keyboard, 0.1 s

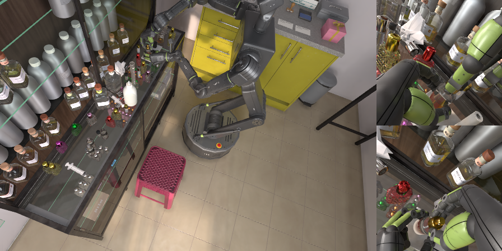R -97 1050 1153, 12 99 -7, -93 13 33, 15, tips 16 31 124, 24 62 125, 7 61 125, -10 43 56, -22 42 51. L -96 1096 1149, -58 42 70, 76 -1 64, 28, tips 15 -25 124, 23 -66 125, 6 -69 125, -10 -42 56, -22 -42 51. Base. Camera 1142, 14 86 48, 99 -16 0

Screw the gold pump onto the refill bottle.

R> r2 x15 L> x14 thumb -1 -1 0
